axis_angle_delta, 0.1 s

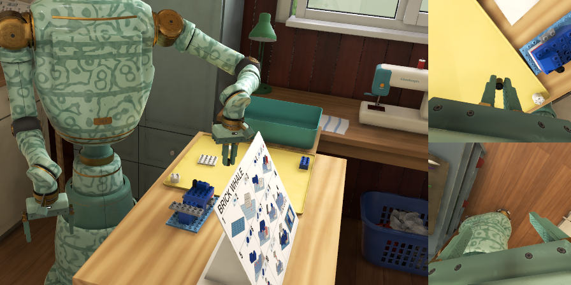R 358 -203 713, 0 0 -100, 0 -100 0, 110. L 408 342 906, -1 0 -100, -7 -100 1, 14. Base. Camera 1562 -251 1579, -82 38 -43, 39 92 7

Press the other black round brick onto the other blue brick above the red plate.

right position: 0.0 0.0 0.0
left position: 2.1 -2.7 0.5; rotation: 0.00 -0.03 1.00 16.5; gripper: 0.0
base: 0.0 0.0 0.0
